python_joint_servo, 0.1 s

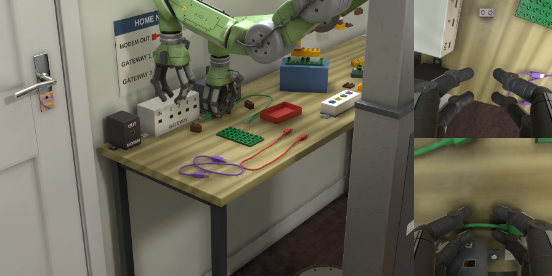R joints -25 1 39 43 150 98 86, 483 -13 16, 2 0 -100, 1 100 0, 25, tips 18 -20 146, 18 20 147, -18 20 147, -18 -20 146. L joints 6 -28 64 71 50 -135 59, 431 234 150, 0 0 -100, -97 -26 0, 24, tips 18 20 146, 18 -20 147, -18 -20 147, -18 20 147. Torso joints 809. Base. Camera -725 1356 756, 62 -67 -42, -74 -67 -2
right.servo_j([-0.437, 0.012, 0.680, 0.757, 2.609, 1.711, 1.498])
right.gripper.move(0.025)
right.move_thumb(0.018, -0.020, 0.146)
right.move_index(0.018, 0.020, 0.147)
right.move_middle(-0.018, 0.020, 0.147)
right.move_ring(-0.018, -0.020, 0.146)
left.servo_j([0.103, -0.494, 1.114, 1.233, 0.874, -2.351, 1.035])
left.gripper.move(0.024)
left.move_thumb(0.018, 0.020, 0.146)
left.move_index(0.018, -0.020, 0.147)
left.move_middle(-0.018, -0.020, 0.147)
left.move_ring(-0.018, 0.020, 0.147)
torso.move(0.809)
base.move(0.000, 0.000, 0.000)

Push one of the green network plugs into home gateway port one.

right.servo_j([-0.440, -0.004, 0.690, 0.767, 2.607, 1.717, 1.489])
right.gripper.move(0.024)
right.move_thumb(0.018, -0.020, 0.147)
right.move_middle(-0.018, 0.021, 0.147)
right.move_ring(-0.018, -0.021, 0.146)
left.move_thumb(0.018, 0.021, 0.147)
